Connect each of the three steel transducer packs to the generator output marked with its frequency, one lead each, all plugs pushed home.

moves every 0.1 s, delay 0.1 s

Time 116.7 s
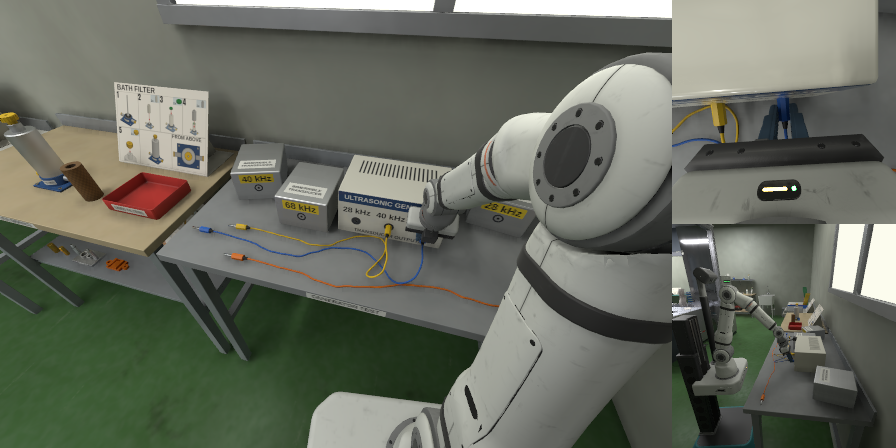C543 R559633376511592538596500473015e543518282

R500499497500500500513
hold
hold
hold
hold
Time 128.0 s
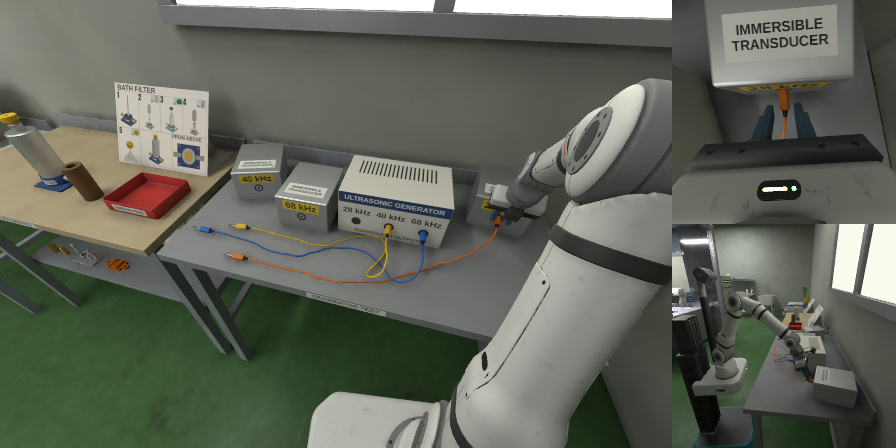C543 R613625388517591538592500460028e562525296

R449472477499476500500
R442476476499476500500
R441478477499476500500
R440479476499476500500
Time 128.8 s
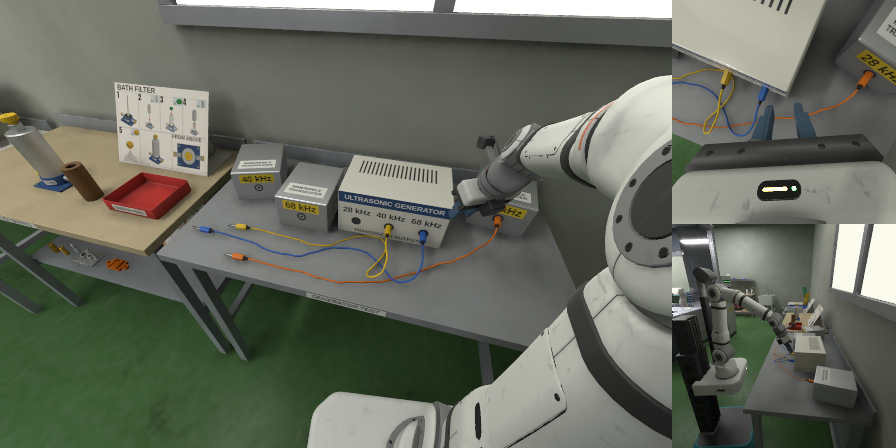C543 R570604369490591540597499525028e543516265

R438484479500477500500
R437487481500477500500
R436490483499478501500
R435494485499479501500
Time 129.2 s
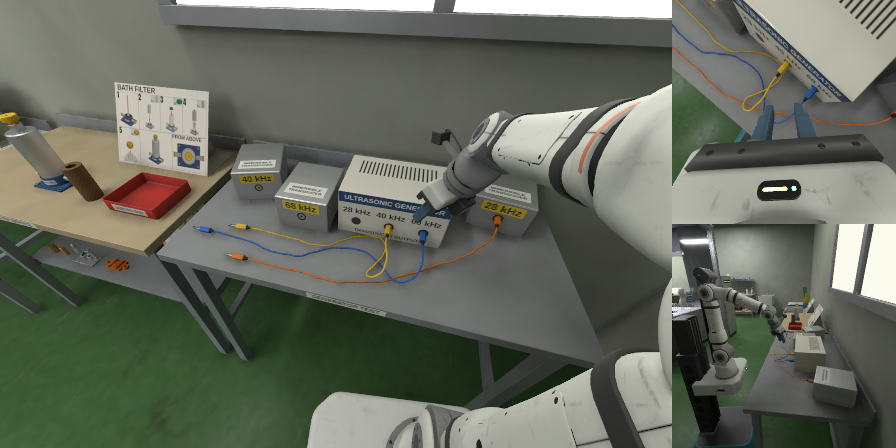C543 R544598360479591535584499555028e539516253

R434497488499481501500
R433501492499482501500
R434505496500483501500
R435511499500485500500
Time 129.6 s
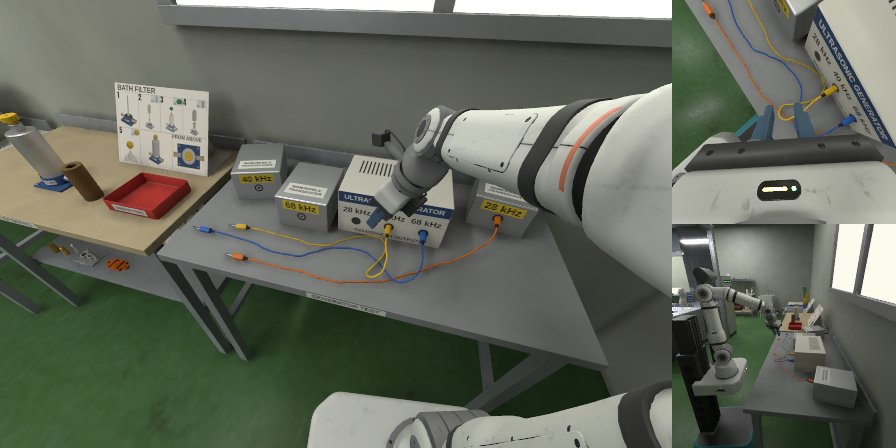C543 R517596355470592527565500576028e541516250

R435514502500486500500
R436519506499488501500
R438522510500490501500
R441526513500492501500
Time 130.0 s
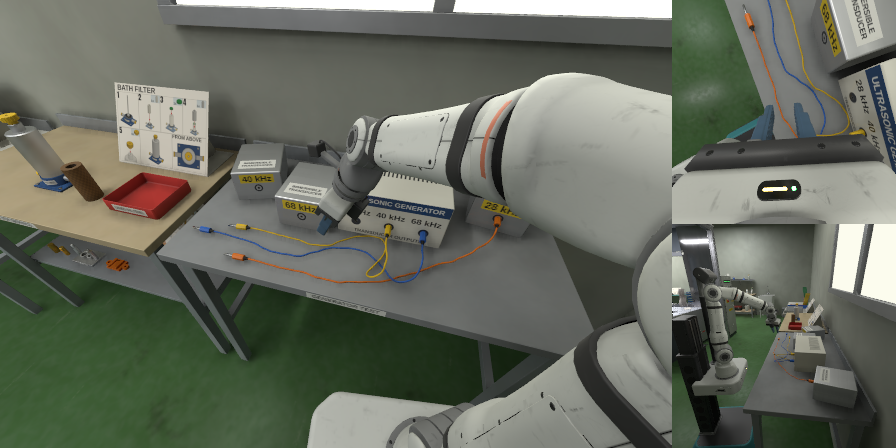C543 R491602355466592520549499587028e540516261

R442528515500493501500
R443530516500494501500
R443531515500494501500
R444533514500493501500
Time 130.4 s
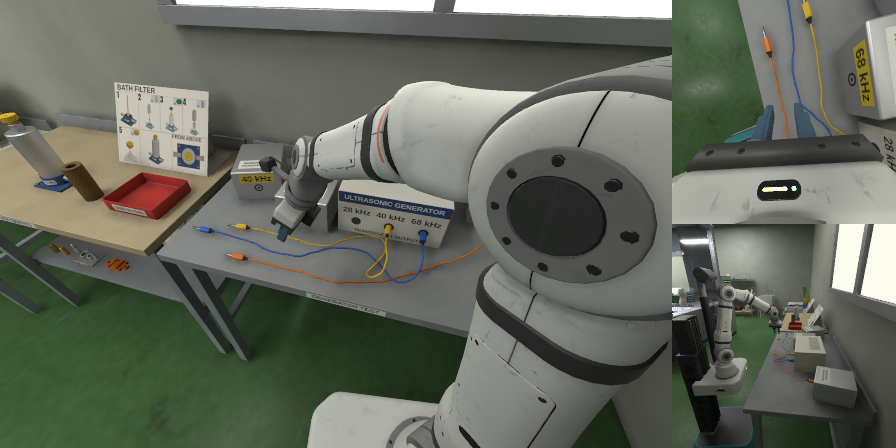C543 R467613361464592516539500592028e530518279

R446534514500493501500
R454531512500493500500
R465526509500494500500
R477520506501495501500
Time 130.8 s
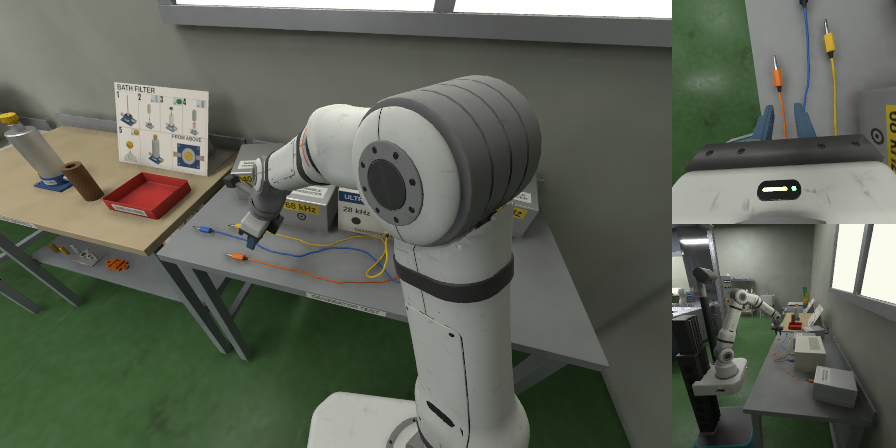C543 R446626366462592512530500596028e516525294

R485515504501496501500
R492509502
R497505501500499500500
R499502500
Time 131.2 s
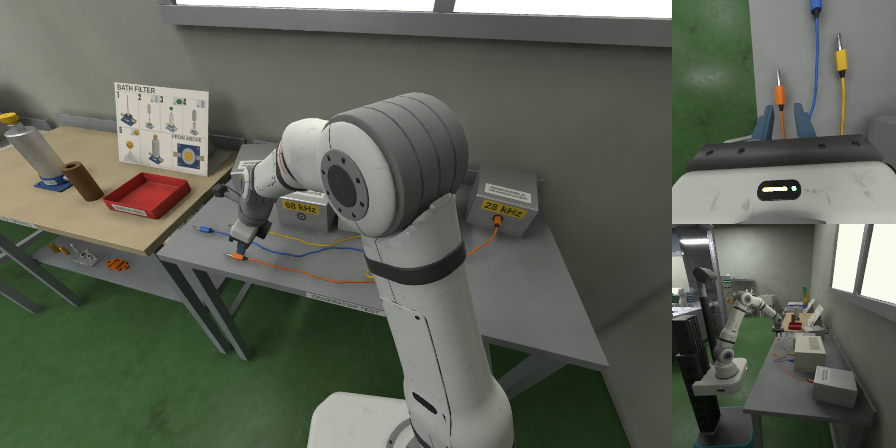C543 R439632368461592510524500597028e510529300

hold
hold
hold
R495503499
R490507498
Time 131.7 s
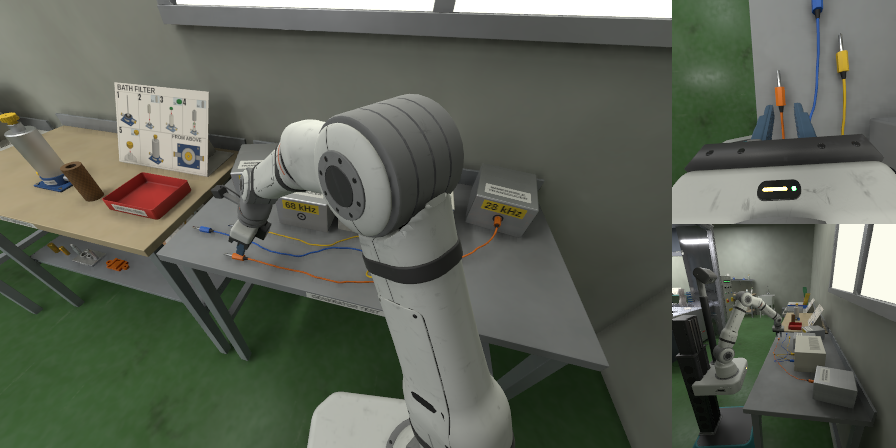C543 R439633368461592510524500597028e510529300

R488514499500501500500
R490519500
R493519501
R496514501
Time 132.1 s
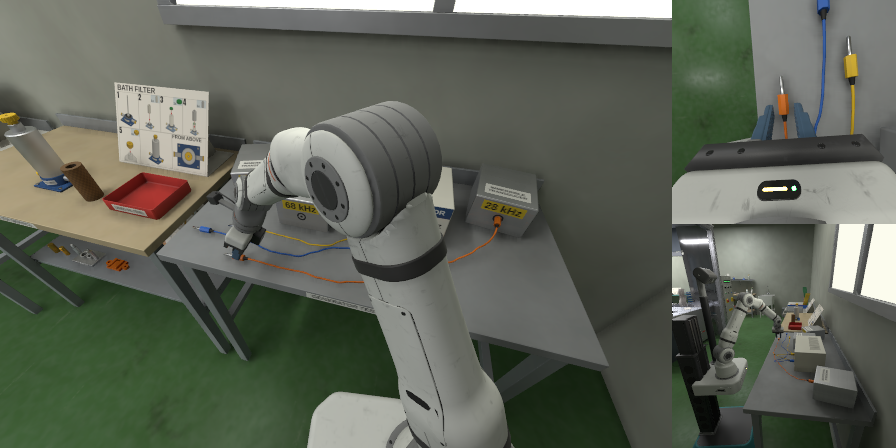C543 R435638368461592510525500597028e506532302

R498508500
R499504500
R500502500
hold
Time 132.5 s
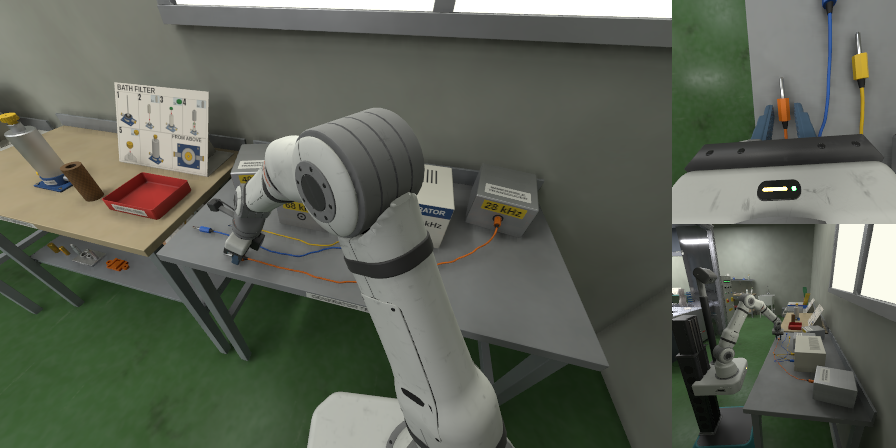C543 R433642368461592510525500597028e504534304

hold
R500500500500500500472
hold
hold
hold
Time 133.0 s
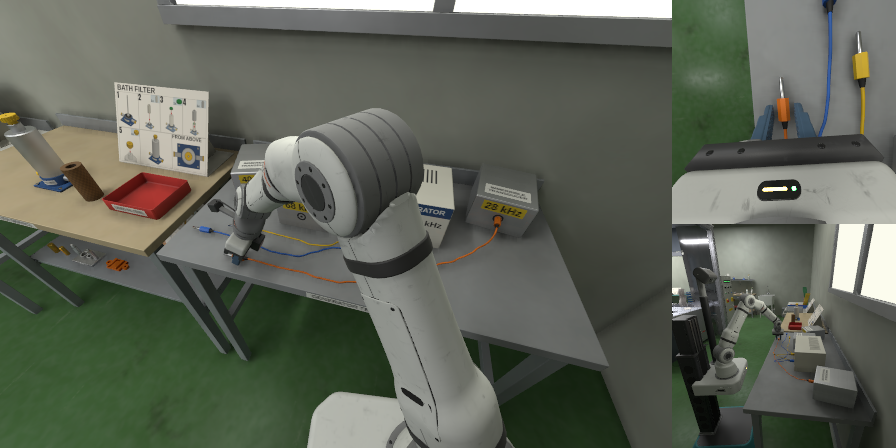C543 R433643368461592510525500597024e504534304

hold
hold
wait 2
R502492500500505500500
R506484501500510500500
